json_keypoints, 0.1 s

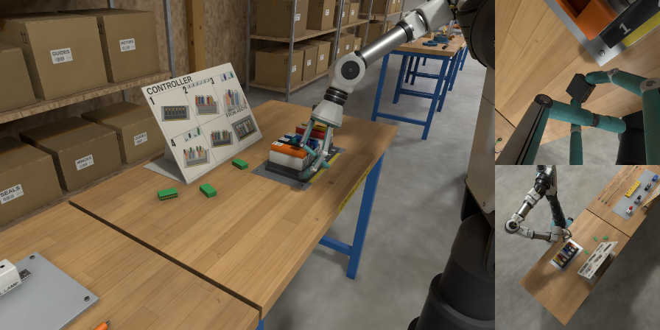R 327 -346 927, 27 34 -90, -96 11 -25, 50, tips 0 53 154, 19 7 198, -19 8 198. Base. Camera 288 504 1398, 20 -86 -48, -97 -24 2
{"arm": {"points": [294.3, -386.1, 1035.6, 360.6, -349.8, 936.0, 293.0, -341.9, 918.7], "thumb": [0.0, 53.1, 153.9], "index": [18.8, 7.5, 197.8], "middle": [-19.4, 8.4, 198.5]}, "base": [0.0, 0.0, 0.000]}

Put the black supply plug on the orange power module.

{"arm": {"points": [292.6, -406.1, 1037.2, 342.4, -373.4, 929.4, 291.5, -352.6, 926.2], "thumb": [0.0, 53.4, 153.5], "index": [7.3, 5.8, 194.9], "middle": [-8.4, 7.3, 195.5]}, "base": [0.0, -0.1, 0.000]}
